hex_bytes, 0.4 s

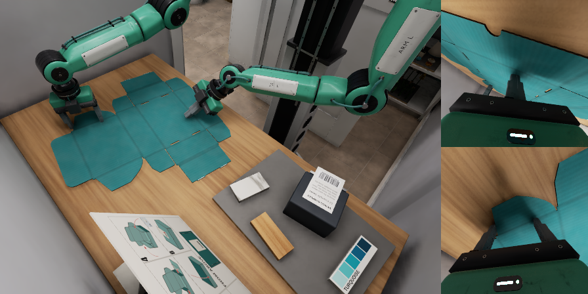R -409 626 581, 3 100 1, 94 -4 35, 83. L -73 624 631, -68 72 -11, 46 30 -84, 0. Base. Camera 642, 5 78 62, 100 -6 0

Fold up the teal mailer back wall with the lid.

8117FF7A37CC61780545B80580E807800800800FED8047FF801
